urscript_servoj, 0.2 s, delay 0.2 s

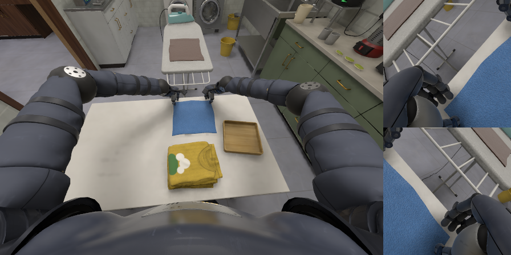R joints 80 20 -111 58 76 -29 29, 705 -106 37, 1 2 -100, 92 39 2, 28, tips 15 26 124, 21 68 125, 4 68 125, -12 69 122, -28 71 109. L joints 88 17 -127 65 64 -28 64, 692 100 37, 1 -1 -100, -98 21 -2, 28, tips 15 -26 124, 21 -68 125, 4 -68 125, -12 -69 122, -28 -71 109. Torso joints 724. Base. Head 0 57. Camera 120 0 622, 54 0 -84, 0 -100 0
servoj([1.3956, 0.3552, -1.9322, 1.0119, 1.3277, -0.5023, 0.5118]) # right
rq_move(181) # right
set_thumb([0.015, 0.026, 0.124]) # right
set_index([0.021, 0.068, 0.125]) # right
set_middle([0.004, 0.068, 0.125]) # right
set_ring([-0.012, 0.069, 0.122]) # right
set_little([-0.028, 0.071, 0.109]) # right
servoj([1.5356, 0.2933, -2.2124, 1.1349, 1.1161, -0.4952, 1.1243]) # left
rq_move(182) # left
set_thumb([0.015, -0.026, 0.124]) # left
set_index([0.021, -0.068, 0.125]) # left
set_middle([0.004, -0.068, 0.125]) # left
set_ring([-0.012, -0.069, 0.122]) # left
set_little([-0.028, -0.071, 0.109]) # left
set_torso([0.724])
set_base([0.000, 0.000, 0.0000])
set_head([0.0006, 0.9988])

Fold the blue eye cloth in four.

servoj([1.3550, 0.3396, -1.9435, 0.9802, 1.2689, -0.4552, 0.5813]) # right
rq_move(180) # right
set_thumb([0.015, 0.025, 0.124]) # right
set_index([0.021, 0.069, 0.125]) # right
set_ring([-0.012, 0.070, 0.122]) # right
set_little([-0.028, 0.072, 0.109]) # right
servoj([1.4498, 0.3044, -2.1321, 1.1023, 0.9985, -0.5129, 1.1707]) # left
rq_move(183) # left
set_thumb([0.015, -0.025, 0.124]) # left
set_little([-0.028, -0.072, 0.109]) # left
set_torso([0.725])
set_base([0.000, 0.000, 0.0004])
set_head([-0.0017, 0.9988])
